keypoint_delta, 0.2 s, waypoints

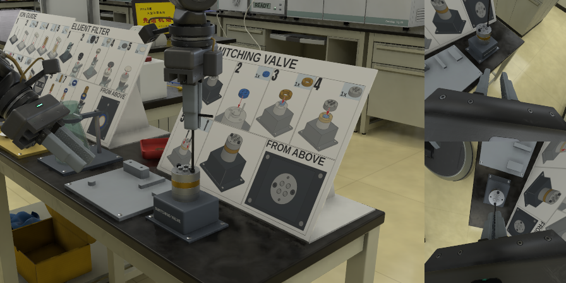R -30 234 806, 0 100 0, 34 0 94, 3. L -210 299 797, 75 65 -16, -21 0 -98, 24. Base. Camera 423, 0 32 95, 100 0 0

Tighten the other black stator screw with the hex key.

R499502499502500505499500497 L500500500 B500500500
